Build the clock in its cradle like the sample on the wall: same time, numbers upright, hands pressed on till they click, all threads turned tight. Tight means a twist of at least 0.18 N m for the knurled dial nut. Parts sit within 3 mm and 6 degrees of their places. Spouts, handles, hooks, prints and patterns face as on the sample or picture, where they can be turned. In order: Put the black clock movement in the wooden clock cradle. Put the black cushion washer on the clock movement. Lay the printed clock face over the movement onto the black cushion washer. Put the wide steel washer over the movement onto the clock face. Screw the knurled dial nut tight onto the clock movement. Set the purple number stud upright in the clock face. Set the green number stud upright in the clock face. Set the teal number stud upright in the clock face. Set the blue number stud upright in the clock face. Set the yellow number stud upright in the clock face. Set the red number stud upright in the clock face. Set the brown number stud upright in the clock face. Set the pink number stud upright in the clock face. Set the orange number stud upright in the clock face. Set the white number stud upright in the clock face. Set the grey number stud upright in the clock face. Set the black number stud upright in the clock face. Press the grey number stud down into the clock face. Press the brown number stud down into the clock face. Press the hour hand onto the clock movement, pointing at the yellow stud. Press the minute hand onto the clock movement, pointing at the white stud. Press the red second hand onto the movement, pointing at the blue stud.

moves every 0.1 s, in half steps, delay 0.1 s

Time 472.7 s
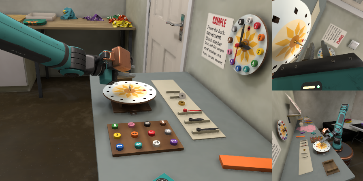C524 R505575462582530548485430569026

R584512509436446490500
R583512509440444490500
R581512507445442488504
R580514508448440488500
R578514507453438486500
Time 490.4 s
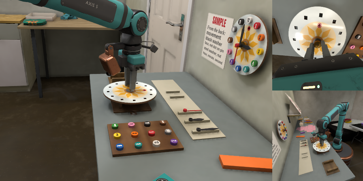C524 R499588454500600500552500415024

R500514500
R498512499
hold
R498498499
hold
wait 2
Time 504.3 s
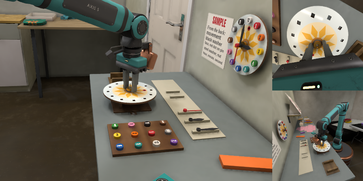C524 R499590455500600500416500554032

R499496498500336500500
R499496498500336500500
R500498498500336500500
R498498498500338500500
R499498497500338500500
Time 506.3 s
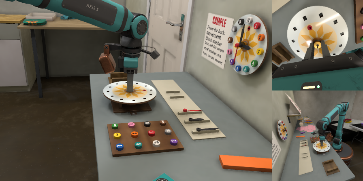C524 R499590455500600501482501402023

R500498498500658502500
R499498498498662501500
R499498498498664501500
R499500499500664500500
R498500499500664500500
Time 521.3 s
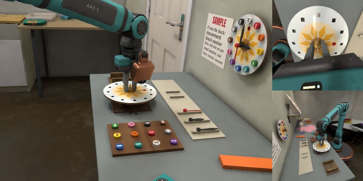C524 R499590454500600500589500546023

R498498499500524500500
hold
hold
hold
hold
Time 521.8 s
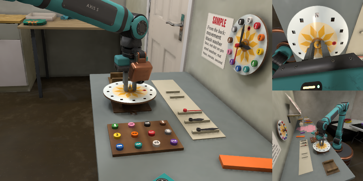C524 R499590455500600500593500537023

hold
R499498497500502500510
hold
hold
hold
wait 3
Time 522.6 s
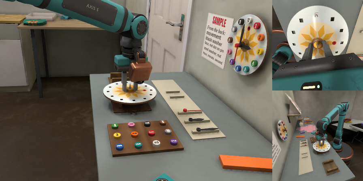C524 R499590454500600500593500536033

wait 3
R498484499
R499466497
R499434497
R504410491500494500500
R516418463500466500500
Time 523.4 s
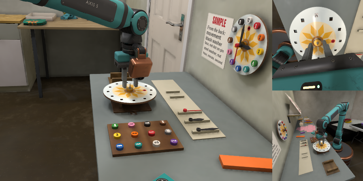C524 R499583454500600500593500537033

R533444431500434500500
R547480405501408498500
R554506390501394498500
R557522384501388498500
R558530382500386500500
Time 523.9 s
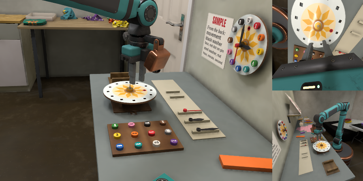C524 R507578439500600501563499578033

R558534381499384498500
R558536382499384498500
R560536383499384498500
R558536381500384498500
R560536382500384498500
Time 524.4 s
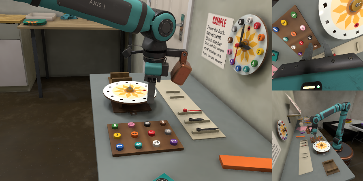C524 R518585418499600501494499600033

R559538383500386498500
R557540387498390498500
R552540394499396497497
R546538407499408497500
R535536424498426499500
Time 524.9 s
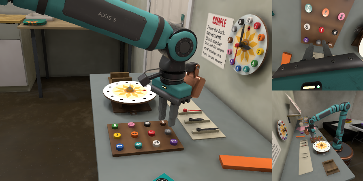C524 R528593398500600501432499573030

R524528448499448499500
R515520468499468498500
R505512484
hold
R499502498500498500500
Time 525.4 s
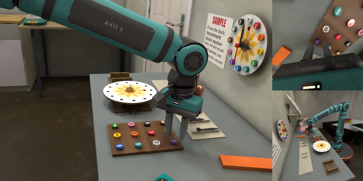C524 R532597391500600501416500555030

hold
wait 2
R499506498
R499516498
R499524498
R497526499
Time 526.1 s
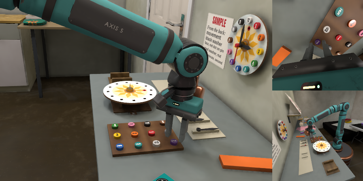C524 R532598391500600501416500555030

R497518499
R497510499500500500481
hold
hold
hold
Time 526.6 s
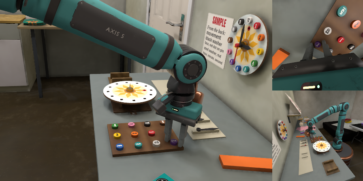C524 R532602391500600501416500555030

hold
hold
hold
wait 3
R498484501
R496470505
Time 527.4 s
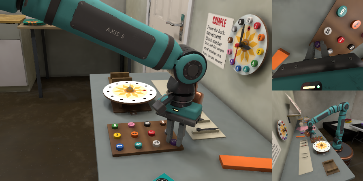C524 R532601391500600501416500555019

R482448524
R462434549
R439436578
R421444602
R409460617
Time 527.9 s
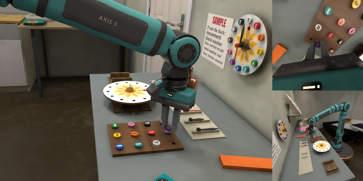C524 R525592400500600500416500555019

R404472627
R401478630
R399482631
R399484631
R399484631
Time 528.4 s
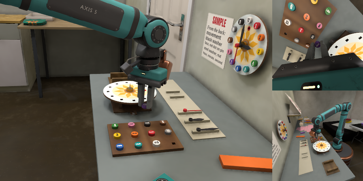C524 R508587423501600500416501555019

R400484632
R400484632
R401488629
R403492626
R413500612
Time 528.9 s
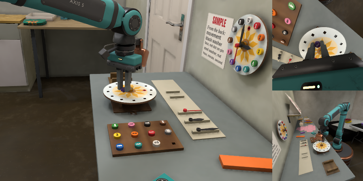C524 R490585447501600500416501555019

R426508596
R445514569
R465518545
R479516523
hold
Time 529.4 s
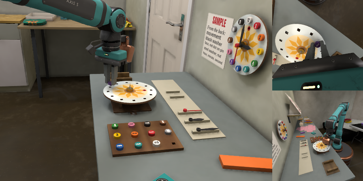C524 R480587460500600500416500555019

hold
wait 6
R500498500
R501500502498502501500
R501502502498504501500
R501506502
